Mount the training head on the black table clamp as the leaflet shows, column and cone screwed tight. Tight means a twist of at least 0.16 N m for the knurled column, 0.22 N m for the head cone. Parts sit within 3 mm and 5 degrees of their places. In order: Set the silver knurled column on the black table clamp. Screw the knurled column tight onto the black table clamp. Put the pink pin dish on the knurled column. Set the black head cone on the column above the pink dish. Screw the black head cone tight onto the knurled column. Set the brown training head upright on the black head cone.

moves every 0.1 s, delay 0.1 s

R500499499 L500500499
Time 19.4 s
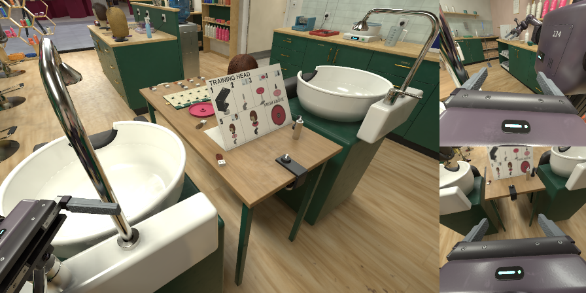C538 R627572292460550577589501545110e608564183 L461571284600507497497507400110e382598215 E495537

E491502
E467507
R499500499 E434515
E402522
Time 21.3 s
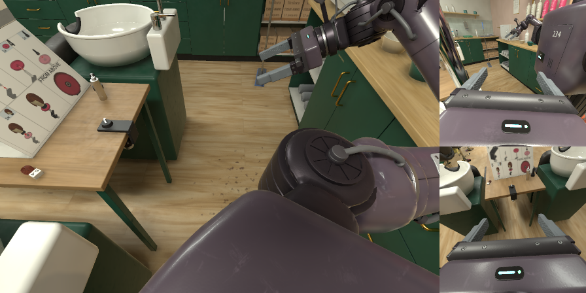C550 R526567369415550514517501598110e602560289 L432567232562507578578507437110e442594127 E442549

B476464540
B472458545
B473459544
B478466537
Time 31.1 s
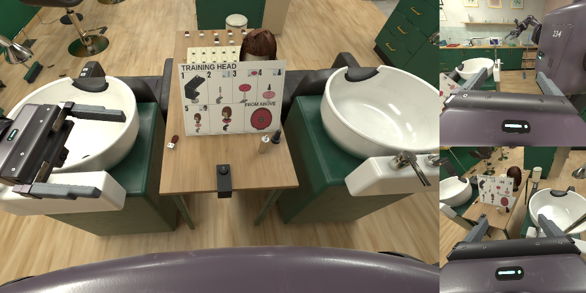C558 R626569294462550578590501543110e606560184 L462565289600507495494507400110e381591221 E497557

R475532519498498499500
R472536521
R471537522499499499500e500516504
R471537521499499498500e504513507
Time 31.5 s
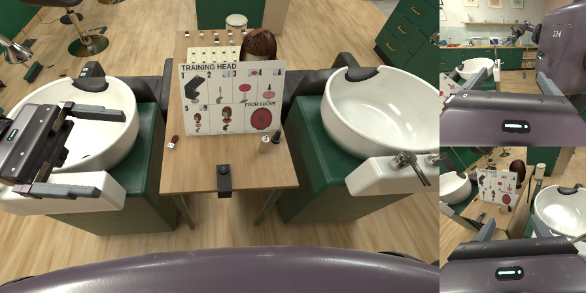C558 R614585304461552576589501545070e606566186 L462565289600507495494507400110e381591221 E497557

R471538521498499498500e505510508
R471538521498499499500e507509510
R471537522499498499500e510507513
R471537522499499499500e512505515
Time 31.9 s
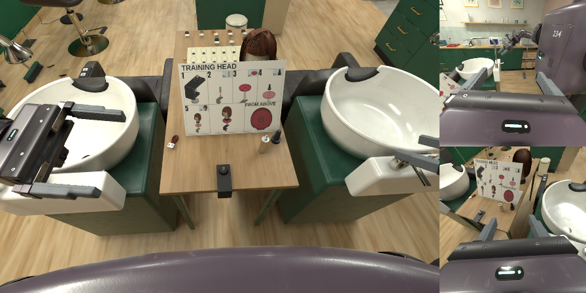C558 R601602314460555574588501547070e610570190 L463565289600507495494507400110e381591221 E497557

R471538521498499499500e514503518
R472538521498499499500e515505522
R472538521499499498500e516505525
R472538521499499498500e517504529 L500500498
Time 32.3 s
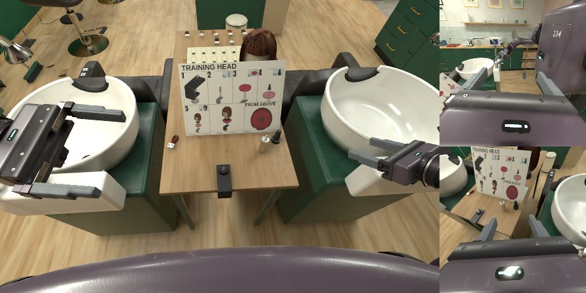C558 R587621326460558571587500549070e617572200 L463564289600507495494507400110e381591221 E497557

R472537522499499499500
R472537522499499499500e524488545
R473538521498499499500e528472560
R476535519498499499500e526459573
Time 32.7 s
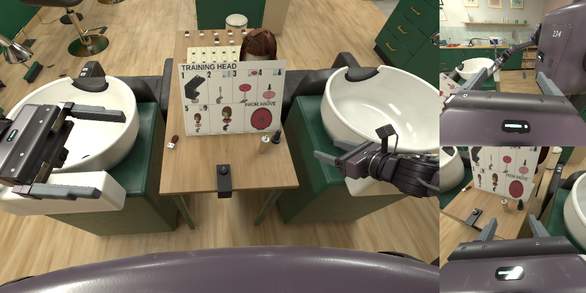C558 R575638336459560569586501550070e627567220 L463565288600507495494507400110e381592221 E497557

R478531518499499498500e516460580
R476532518499498499500e503473584
R474534520499499499500e490487583
R472536520499499499500e483504571
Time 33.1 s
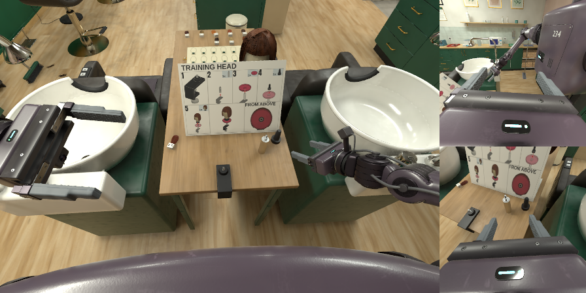C558 R566650343459562567586500552070e630554255 L463564288600507495494507400110e381592220 E497557

R471534521e480518556
R475530520499499500500e481525539
R480526520e483526527
R485520519e485523520
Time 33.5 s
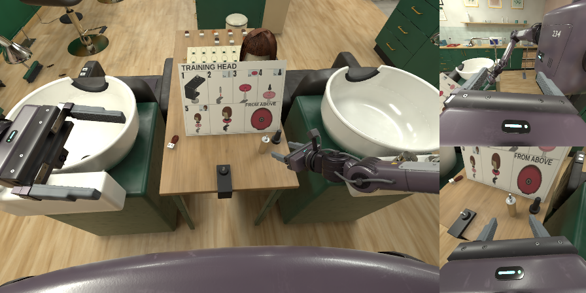C558 R554666354458563566585501553070e622564274 L463565288600507495494507400110e382592220 E497557

R489515515e487518515
R494510510
R498504504
hold
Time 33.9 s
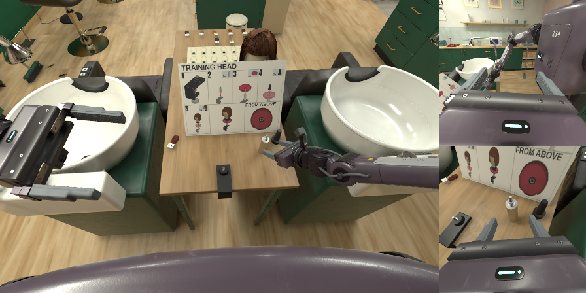C558 R552670358459563566585501553070e618569278 L463565288600507495494507400110e382592220 E497557

hold
R500499499
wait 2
R500499499
hold
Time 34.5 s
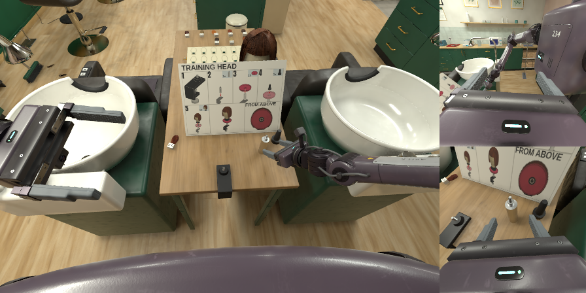C558 R551670358459563566585500553070e618569278 L463565288600507495494507400110e382592220 E497557

hold
R496504504
R492509510
R490513514
R489515515500500499500
